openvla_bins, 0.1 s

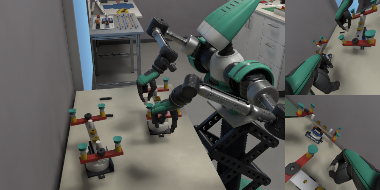R 16 18 1336, 0 90 43, -96 11 -24, 0, tips 11 36 123, 16 57 125, 7 45 63, -10 43 56, -22 42 50. L 80 117 1098, 3 90 44, 83 22 -51, 29, tips 16 -16 124, 15 -77 125, 6 -44 74, -10 -40 66, -21 -39 59. Base. Camera 786, -3 -90 -44

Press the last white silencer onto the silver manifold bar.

142 129 121 128 128 128 0 129 128 128 128 127 127 128 128 128 128 128 128 128 128 128 128 128 128 128 128 128 78 128 128 128 128 128 128 128 128 128 128 128 128 128 128 128 128 128 128
